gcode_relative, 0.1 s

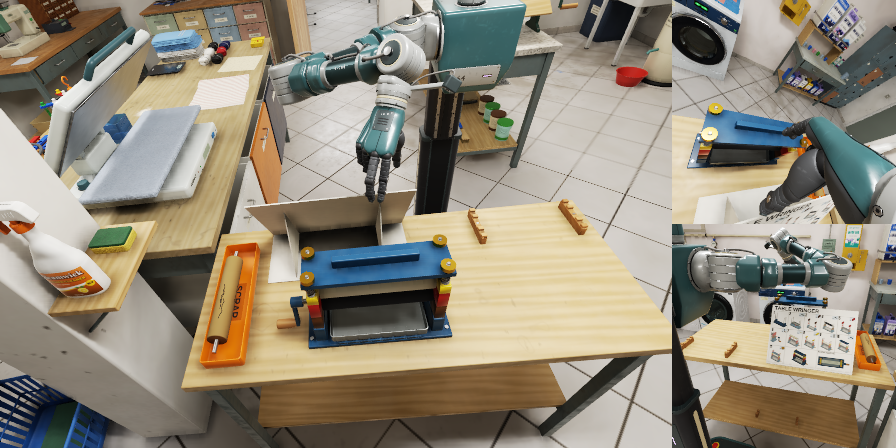R 518 -257 1188, 0 0 -100, 90 -44 1, 96, tips 15 -12 123, 23 101 126, 6 106 126, -10 40 66, -21 40 59. Base. Camera 1078 -307 1630, -70 -8 -71, -2 99 -10

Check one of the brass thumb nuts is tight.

M2
